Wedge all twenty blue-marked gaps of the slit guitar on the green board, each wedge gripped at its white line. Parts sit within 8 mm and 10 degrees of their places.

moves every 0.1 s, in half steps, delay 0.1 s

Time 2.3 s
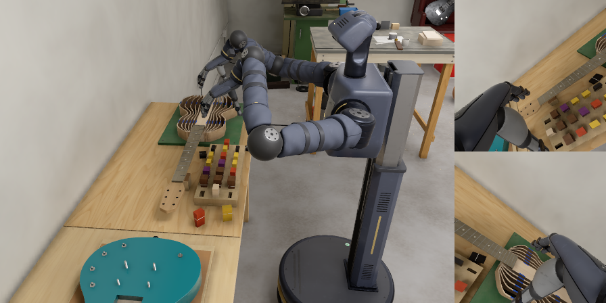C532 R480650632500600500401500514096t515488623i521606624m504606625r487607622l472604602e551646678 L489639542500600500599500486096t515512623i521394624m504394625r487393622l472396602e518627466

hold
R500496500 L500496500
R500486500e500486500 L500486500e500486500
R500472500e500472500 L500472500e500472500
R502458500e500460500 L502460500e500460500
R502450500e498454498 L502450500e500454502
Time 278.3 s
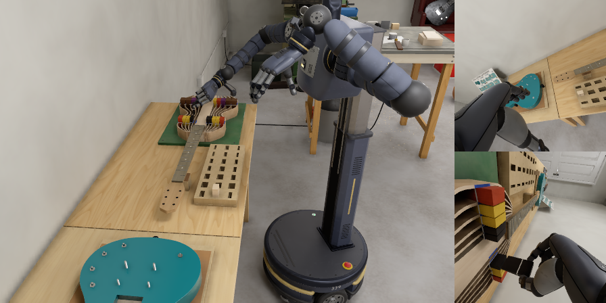C532 R455684661415552492506495400016t516524625i515567626m507544564r490542557l478541552e545625738 L527604496500600500597500522096t515512623i521394624m504394625r487393622l472396602e611600471

hold
R502500500
hold
R500502500t501509498i501492498
R498520498502500502500t501510498i501491498r499501499
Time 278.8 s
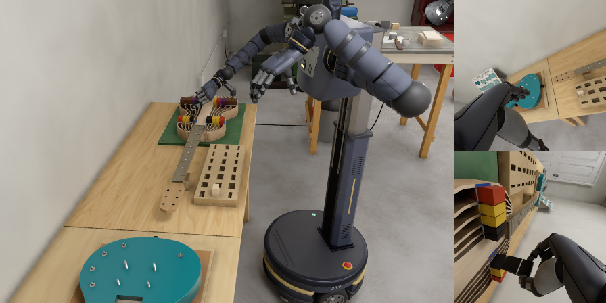C532 R454684661415552492507495400016t516524625i515567625m507544564r490542557l478541552e546625738 L527604496500600500597500522096t515512623i521394624m504394625r487393622l472396602e611600471

R497540494506500503500m500501499l500500499
R500552496
R500554500t502512497i502488497
R500552500500500500500t502514496i502486496
R500544498t502516496i502484496
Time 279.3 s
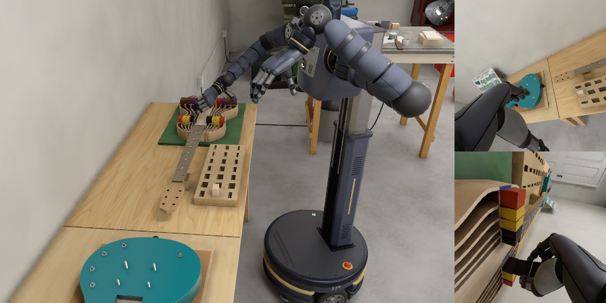C532 R454692661414550493507498400016t515525624i515567625m507545563r489543556l478541551e546633735 L527604496500600500597500522096t515512623i521394624m504394625r487393622l472396602e611600471

R499548492t502519495i503483495
R490552485t503521494i503483494r500500499
R488518485t501512496i502490496
R500500500
Rt500507498
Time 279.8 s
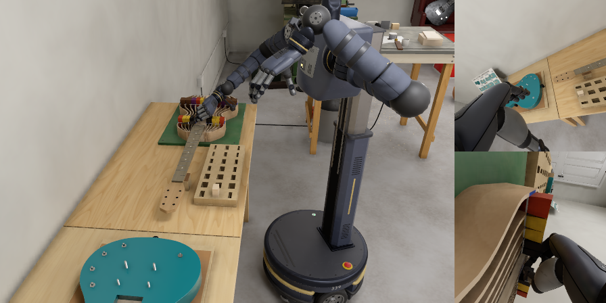C532 R453703658414550493507498400000t517541620i518551621m507545563r490543556l478541551e546641731 L526605496500600500597500522096t515512623i521394624m504394625r487393622l472396602e611600471

Rt500508498i501491497
Rt501509497i501490497
Rt501510496 L496502500
Rt499490503i498511503m500499505r500499505l501499504
R500488502t499482503i498520503m499498511r500498510l501498509
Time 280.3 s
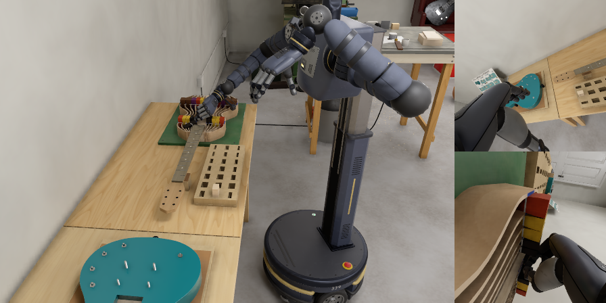C532 R454702658414550493507498400000t516541621i517551622m507545563r490543556l478541551e547641732 L527604496500600500597500522096t515512623i521394624m504394625r487393622l472396602e611600471

R500472502t499477503i498524502
R498456502t498477502i499517501
R496446502t498481501
R498450500t499491500
R500460500t500501500
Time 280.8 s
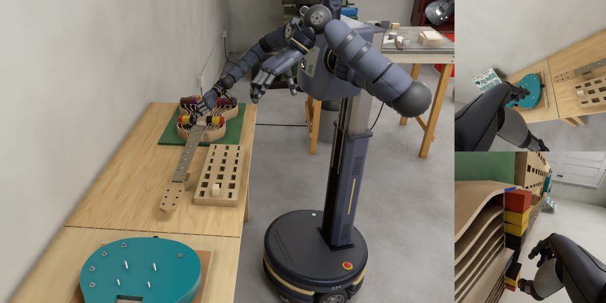C532 R454693659414550493507498400029t515516624i515576625m506543574r490541566l479539560e545634734 L527605496500600500597500522096t515512623i521394624m504394625r487393622l472396602e611600471

R502476498t500504500
Rt500504500
R500498500
hold
Rt500501500i500498500
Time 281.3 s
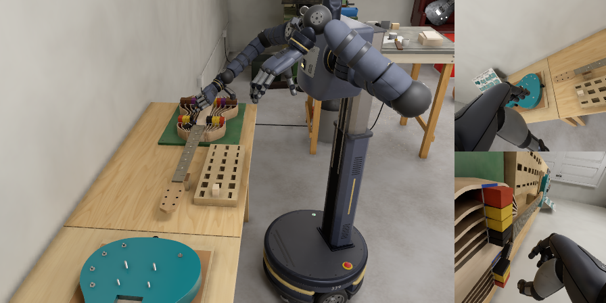C532 R454688658414550493507498400028t515517624i515576625m506543574r490541566l479539560e544629736 L527605496500600500597500522096t515512623i521394624m504394625r487393622l472396602e611600471

R500500498493508495500t500503500i500496500
R498498496487518489500t500501500i500499500
R495496494482524486500t500504500i500496500
R493496495482528484500t500501500i500501500
R493496495482528484500
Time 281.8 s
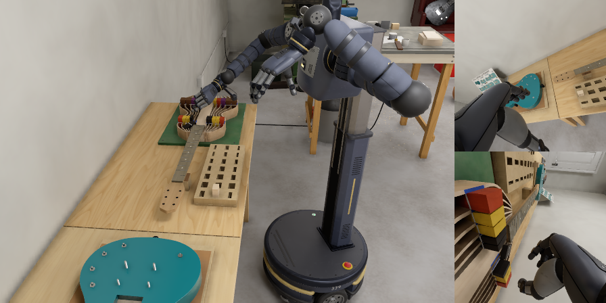C532 R453688658417556498495490401025t515519624i515574625m506543574r490541566l479539560e544631735 L527605496500600500597500522096t515512623i521394624m504394625r487393622l472396602e611600471

R495498494482526484500i500501500
R495498494482526484500
R495496494482528484500
R493496495480528484500
R493498495480526484500
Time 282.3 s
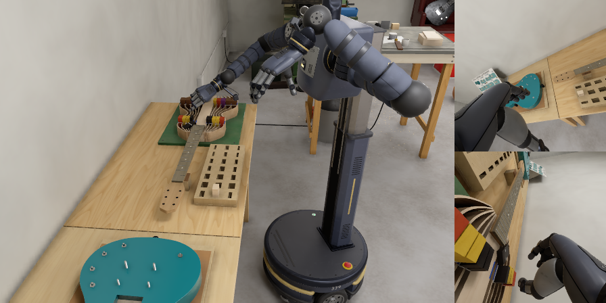C532 R452687657427568508468476408024t515520624i515574626m506543574r490541566l479539560e544635734 L527605496500600500597500522096t515512623i521394624m504394625r487393622l472396602e611600471

R493498495482526484500
R494496497482526484500
R495496494482526484500
R494498497482528484500
R494498497482528484500
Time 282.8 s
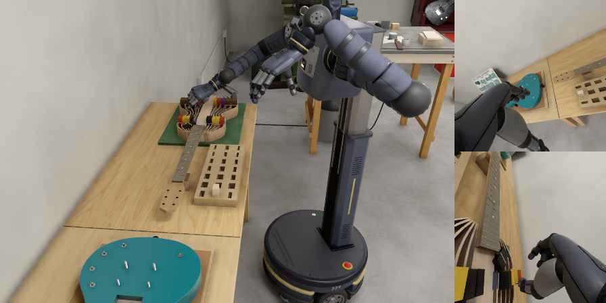C532 R451687656441580511443468424024t515520624i515574626m506543574r490541566l479539560e543640731 L527605496500600500597500522096t515512623i521394624m504394625r487393622l472396602e611600471

R494498497482526486500
R494498497482526486500
R494500497482528484500
R492498497482528484500
R494500497482526484500
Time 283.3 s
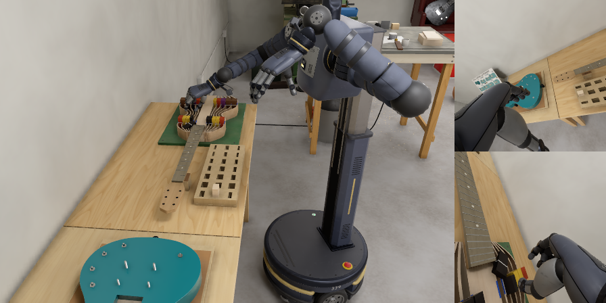C532 R450687655455589510424467444024t515520624i515574626m506543574r490541566l479539560e541646726 L527605496500600500597500522096t515512623i521394624m504394625r487393622l472396602e611600471

R494500499482526484500
R494502499482526484500e486512483
R494502499482526484500
R494502499482526484500
R496508496485522488500
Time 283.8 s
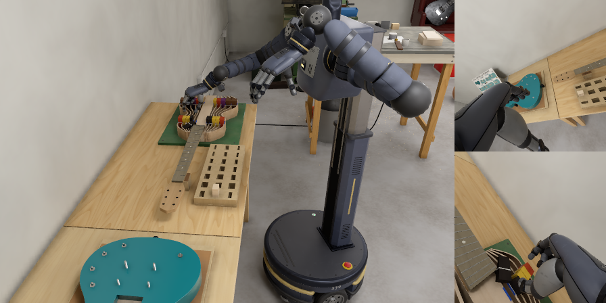C532 R449688654472596502407474473024t515520624i515574626m506543574r490541566l479539560e538650721 L527605496500600500597500522096t515512623i521394624m504394625r487393622l472396602e611600471

R496516496491514491500
R496518496495508494500
hold
hold
hold
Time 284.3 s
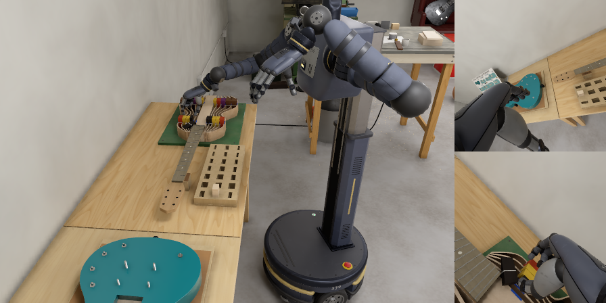C532 R448691653480598497403479487024t515520624i515574626m506543574r490541566l479539560e537654717 L527605496500600500597500522096t515512623i521394624m504394625r487393622l472396602e611600471

R502522502
R502544502
R502546500
R500534500
R498522498
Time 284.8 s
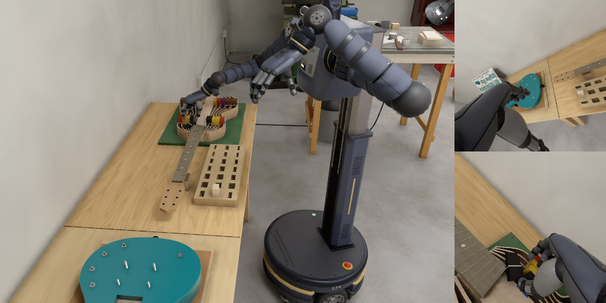C532 R448698653480598497403479487024t515520624i515574626m506543574r490541566l479539560e538656716 L527605496500600500597500522096t515512623i521394624m504394625r487393622l472396602e611600471

R493510493
R487502489
R483500488
R482500486
R480500486
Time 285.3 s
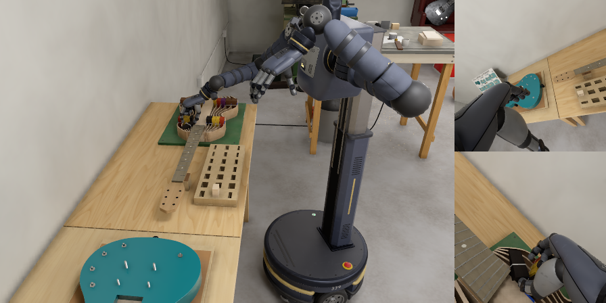C532 R446701651480598497403479487024t515519624i515574626m506543574r490541566l479539560e537658713 L527605496500600500597500522096t515512623i521394624m504394625r487393622l472396602e611600471

R480498484
R482500486
R487500489
R491500493
R496492496
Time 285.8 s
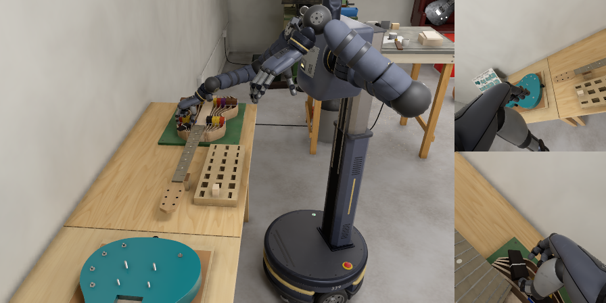C532 R441701648480598497403479487024t515519624i515574626m506543574r490541566l479539560e533660709 L527605496500600500597500522096t515512623i521394624m504394625r487393622l472396602e611600471

R502482502
R504466504
R504458504
R502470502
R502490502
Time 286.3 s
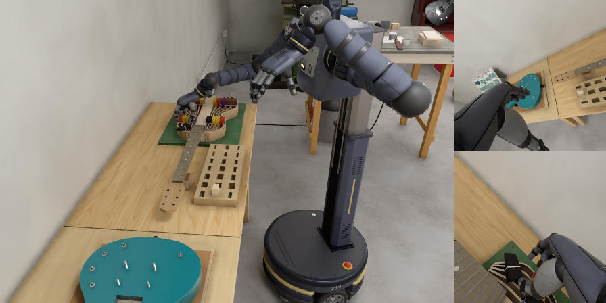C532 R441694648479598497403479487024t515519624i515574626m506543574r490541566l479539560e532658710 L527605496500600500597500522096t515512623i521394624m504394625r487393622l472396602e611600471

hold
hold
R502484500t500499500
R502470498498502500500
R502472498494514501500
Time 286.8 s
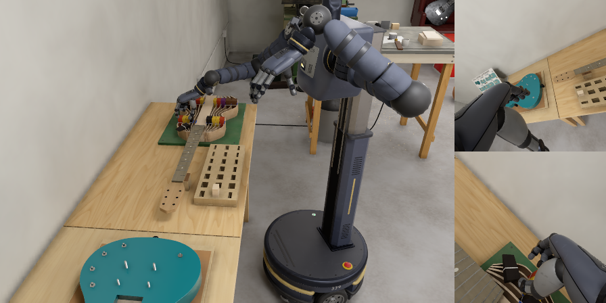C532 R442692648480598497403479487024t515519624i515574626m506543574r490541566l479539560e532658710 L527605496500600500597500522096t515512623i521394624m504394625r487393622l472396602e611600471

R502486498488526499500e498512486
R504496498486532498500
R502496498484534498500
R504498498484534498500
R504498498484534498500
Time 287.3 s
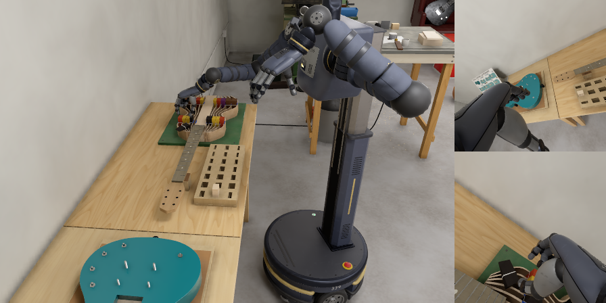C532 R442688647479597491403480511025t515519624i515574626m506543574r490541566l479539560e532661706 L527605496500600500597500522096t515512623i521394624m504394625r487393622l472396602e611600471

R504498498484536500500
R504500498484536500500
R504502498484534498500
R504504500484534498500
R504506500484534498500
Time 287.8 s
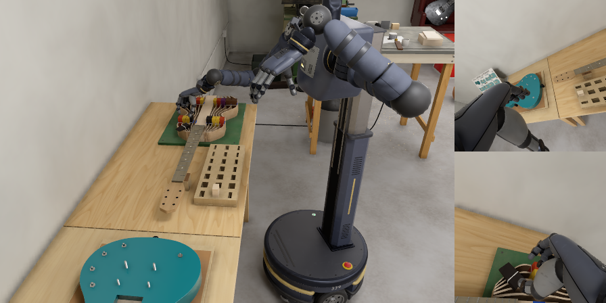C532 R443688646476596483411486544025t515519624i515574626m506543574r490541566l479539560e533667698 L527605496500600500597500522096t515512623i521394624m504394625r487393622l472396602e611600471

R504506500484534498500e500514468
R502504498484534498500
R502506500486534498500
R502516500488528499500
R502524498492520499500
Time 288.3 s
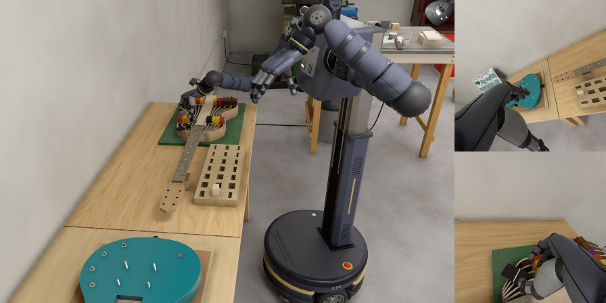C532 R444689646472593477430497571025t515519624i515574626m506543574r490541566l479539560e534672689 L527605496500600500597500522096t515512623i521394624m504394625r487393622l472396602e611600471

R502518500
hold
hold
hold
R500514498498500500500
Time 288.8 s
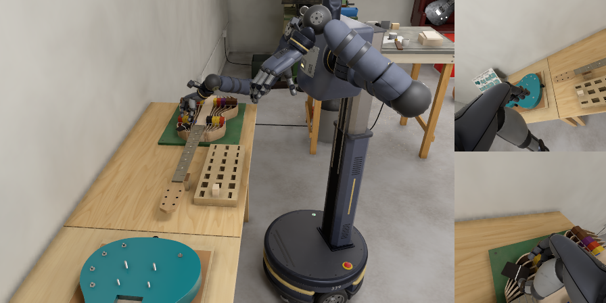C532 R444693646470592476436500577025t515519624i515574626m506543574r490541566l479539560e535673686 L527605496500600500597500522096t515512623i521394624m504394625r487393622l472396602e611600471

R500530498
R502538500
R502536500e508504503
R500528500
R500520500
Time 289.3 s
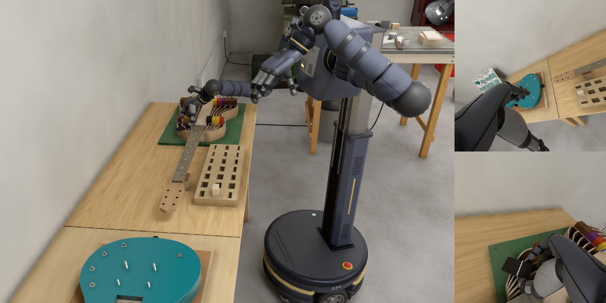C532 R444699645470592475436500577025t515519624i515574626m506543574r490541566l479539560e537675686 L527605496500600500597500522096t515512623i521394624m504394625r487393622l472396602e611600471

R500512500
hold
hold
Rt500504500i500496500
Rt500512500i500488500
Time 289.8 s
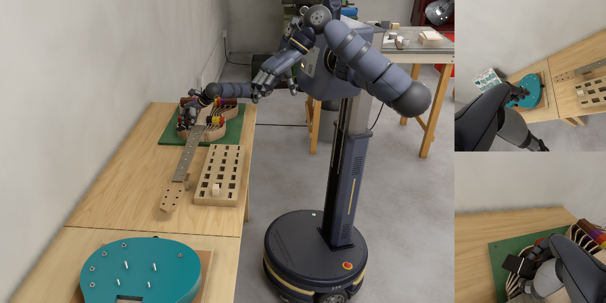C532 R444702645470592475436500577025t515519624i515574626m506543574r490541566l479539560e538675686 L527605496500600500597500522096t515512623i521394624m504394625r487393622l472396602e611600471

Rt500512500i500488500
Rt500502500i500498499
Rt501505498i501494497m500500499r500500499l500500499
Rt501511497i502488496m501500497r500500497l500500497
Rt501510498i501490498l501500497
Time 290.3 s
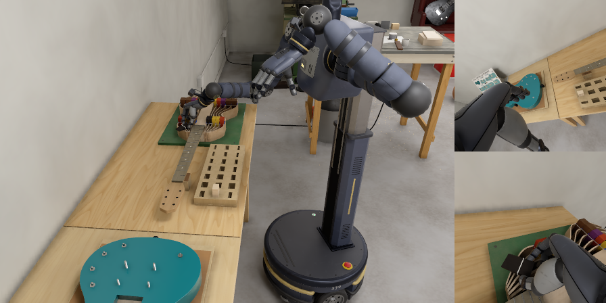C532 R444702645470592475436500577016t515524625i515569626m506543574r490541566l479539560e538675686 L527605496500600500597500522096t515512623i521394624m504394625r487393622l472396602e611600471

Rm500500497r500500497
Rt501510498m500500497r500500497l501501498
Ri501490498m500500497l500500498
R500498500m500500497r500500497l500500498
R500488500504496502500m500500497l500500498
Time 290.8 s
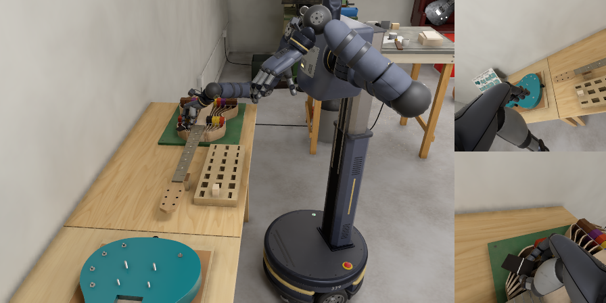C532 R444702645470592475436500577015t515525624i515567625m507543569r490541561l479540556e538675686 L527605496500600500597500522096t515512623i521394624m504394625r487393622l472396602e611600471

R500480498508492503500m500500497r500501497l500501498
R500480498517484504500t500506499i501494499m500500497l500501498
R500484498523476507500m500501498r500501498l500501498
R500486500525474507500r500501499
R502488500525474507500
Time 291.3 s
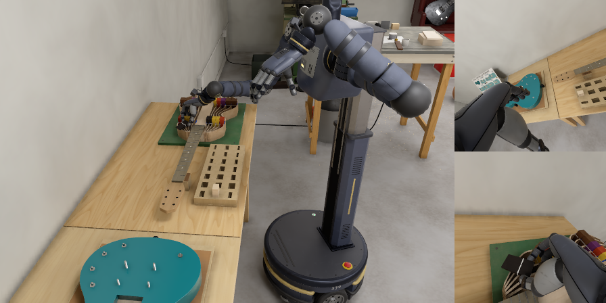C532 R444699645469594482428489569016t515525624i515568626m507544564r490541558l478541553e537674689 L527605496500600500597500522096t515512623i521394624m504394625r487393622l472396602e611600471

R502488500525472507500
R502490498525472507500
R502490500523474507500e496482533
R502490502523474507500
R504490502525472507500
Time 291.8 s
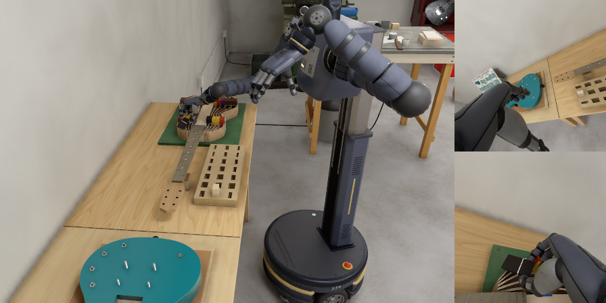C532 R444696646466594495416472547016t515525624i516568626m507544564r490542557l478541552e536670696 L527605496500600500597500522096t515512623i521394624m504394625r487393622l472396602e611600471

R504490500525472507500
R504490502525474507500
R504490502525474507500
R504492504525472507500
R504492504525472507500
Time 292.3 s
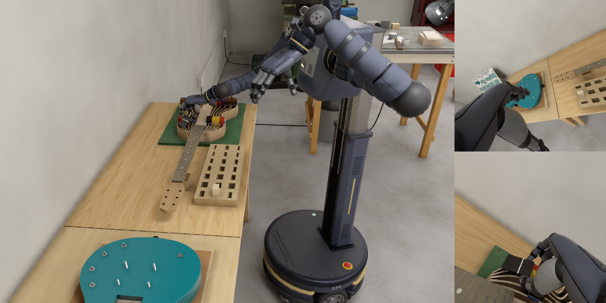C532 R445693646459591509410458514016t515525624i516568626m507544564r490542557l478541552e536665704 L527605496500600500597500522096t515512623i521394624m504394625r487393622l472396602e611600471

R504492504525474507500
R504492504523474507500
R505492506523474507500
R507494505525472505500
R507494505525472505500e496466533
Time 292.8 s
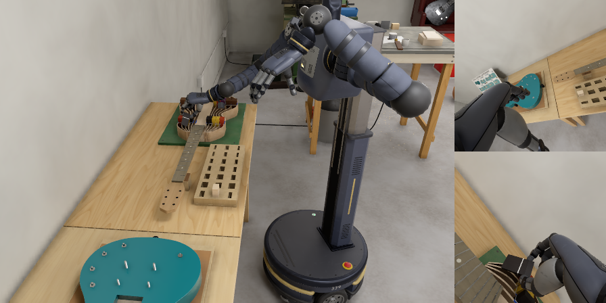C532 R446690648449584517414452481016t515525624i516568626m507544564r490542557l478541552e536659712 L527605496500600500597500522096t515512623i521394624m504394625r487393622l472396602e611600471

R507494505525474507500
R505492506525474507500
R505494506525472507500
R507494507525472507500
R507494509525474507500
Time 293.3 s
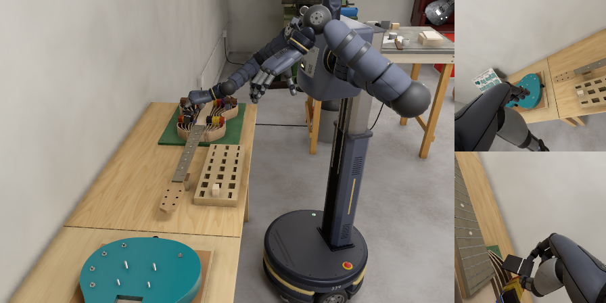C532 R447689649439576522426455450016t515525624i516568626m507544564r490542557l478541552e536651720 L527605496500600500597500522096t515512623i521394624m504394625r487393622l472396602e611600471

R507496509525474507500
R507496507523472507500
R507496507523472507500
R505494509525474507500
R507496509525474505500
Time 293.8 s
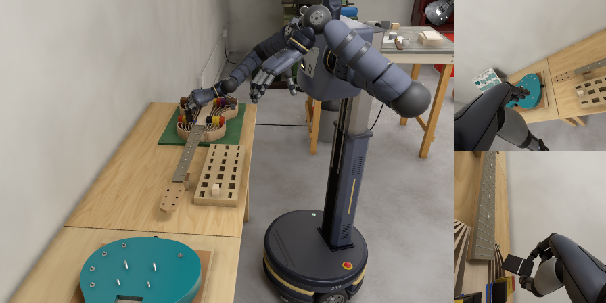C532 R448687652428566522445465424016t515525624i516568626m507544564r490542557l478541552e537643726 L527605496500600500597500522096t515512623i521394624m504394625r487393622l472396602e611600471

R507496509525474505500
R507496509525472507500
R505496509525472507500
R505498509525474507500
R507496511525474507500
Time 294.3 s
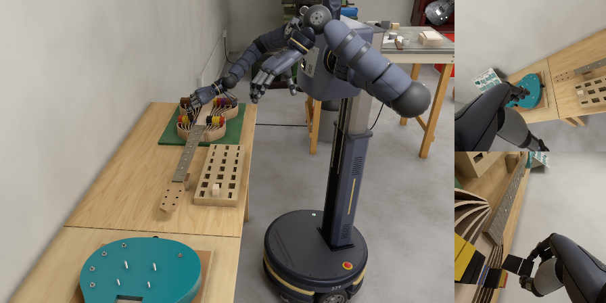C532 R450685654419556517468483407016t515525624i516568626m507544564r490542557l478541552e538635731 L527605496500600500597500522096t515512623i521394624m504394625r487393622l472396602e611600471

R510496513523474506500
R510492519521478506500
R517498528512488503500
R524502534
R517502524
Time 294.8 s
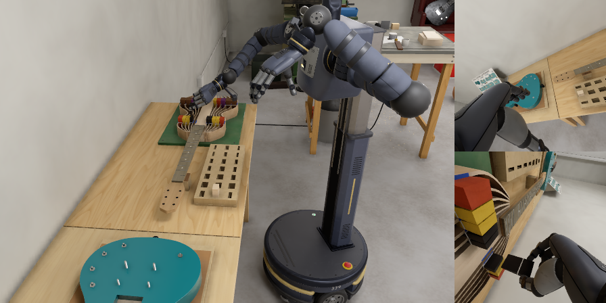C532 R452684658413549511488500401016t515525624i516568626m507544564r490542557l478541552e540626735 L527605496500600500597500522096t515512623i521394624m504394625r487393622l472396602e611600471

hold
R500500500500500500500
R498500500
R500502500
R501516494
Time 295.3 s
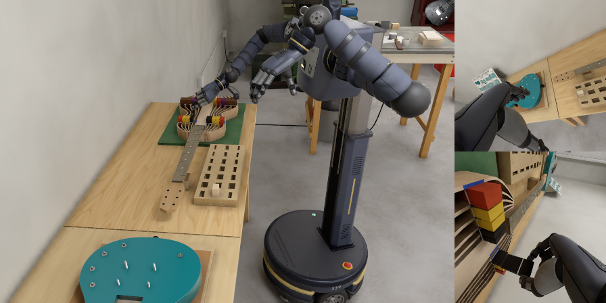C532 R454684661413549511488500401016t515525624i516568626m507544564r490542557l478541552e542624737 L527605496500600500597500522096t515512623i521394624m504394625r487393622l472396602e611600471

R500532486
R500540484
R499540488
R501536492502500498500
R502530496
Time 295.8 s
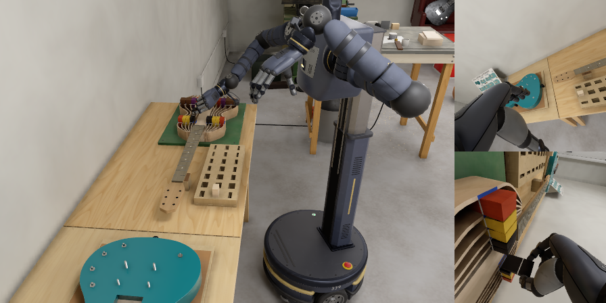C532 R454692658413549511488500401016t515525624i516568626m507544564r490542557l478541552e541631734 L527605496500600500597500522096t515512623i521394624m504394625r487393622l472396602e611600471

R502526500e495514491
R502526500t501506498i500494498
R500524500500502500500
R500522500
R500514500
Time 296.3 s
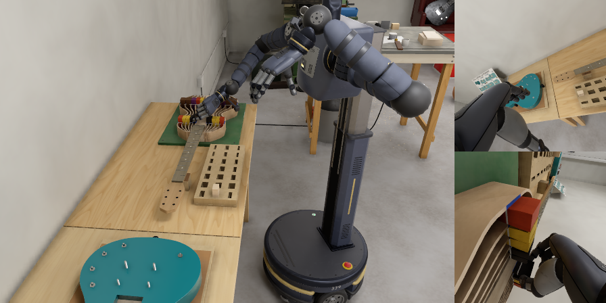C532 R454700658414550511487501401016t515525624i515568625m507544564r490542557l478541552e541636732 L527605496500600500597500522096t515512623i521394624m504394625r487393622l472396602e611600471

hold
R500500500500500498500
hold
hold
hold
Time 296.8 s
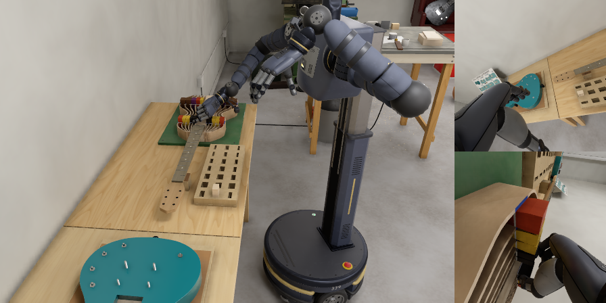C532 R454701658414550512487501401016t515525624i515568625m507544564r490542557l478541552e541637731 L527605496500600500597500522096t515512623i521394624m504394625r487393622l472396602e611600471

hold
Rt500503500i500497500
R500500500t499500500i500499500
Rt500498500i500501500
R498498500t500497500i500503500
R498490500500500496500t500496500i500504500
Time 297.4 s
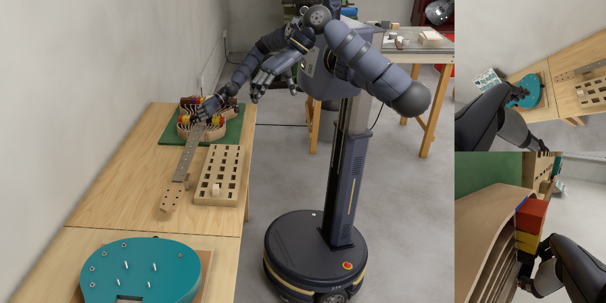C532 R454701658414550512487501401019t515523624i515569625m507544564r490542557l478541552e541637731 L527605496500600500597500522096t515512623i521394624m504394625r487393622l472396602e611600471

R498480500499500488500t500495500i500506500m500500503r500500502l500500502
R498476500498500478500i500505500m500499506
R498480500494500468500m500499507r500498506l501498505
R498484500494500466500i500502500m500500506l500499503
R496484502494500468500m500500504r500500504l500500503
